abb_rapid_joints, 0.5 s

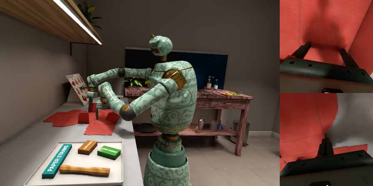R joints 103 22 -106 71 118 -86 77, 615 -140 50, 11 1 -99, -5 -100 -2, 2. L joints 63 12 -57 94 106 -137 22, 482 33 15, -1 -8 -100, -100 6 0, 99. Torso joints 272. Base. Camera 384 1104 384, -12 -98 -17, -99 11 5
T_ROB_R: MoveAbsJ [103.1,21.9,-105.8,71.0,118.1,-86.0,77.1], vmax, fine, tool0;
T_ROB_R: g_MoveTo 2.3;
T_ROB_L: MoveAbsJ [62.6,12.2,-56.8,93.9,106.3,-136.9,22.2], vmax, fine, tool0;
T_ROB_L: g_MoveTo 99.3;
Set_torso [272.4];
Set_base [0.0,0.0,0.0];

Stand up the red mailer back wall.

T_ROB_R: MoveAbsJ [107.2,26.3,-107.2,83.9,115.3,-85.7,85.5], vmax, fine, tool0;
T_ROB_R: g_MoveTo 3.2;
T_ROB_L: MoveAbsJ [61.1,12.0,-56.3,93.2,104.5,-136.1,20.4], vmax, fine, tool0;
T_ROB_L: g_MoveTo 99.7;
Set_base [0.0,-0.1,0.0];
